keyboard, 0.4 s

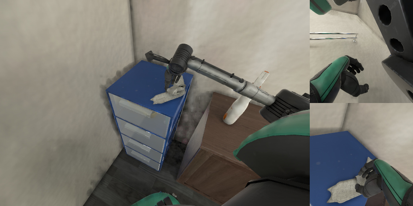R 74 367 475, -10 99 3, 18 -1 98, 26, tips 15 27 124, 21 67 125, 4 68 125, -12 68 122, -27 70 109. L -241 535 -25, -24 31 92, 8 95 -30, 42, tips 15 -18 124, 21 -75 125, 4 -76 125, -12 -76 122, -27 -78 109. Base. Head -25 41. Camera 656, 3 72 69, 100 -4 0

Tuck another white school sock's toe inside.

R> a21 f3 s14 k1 e24
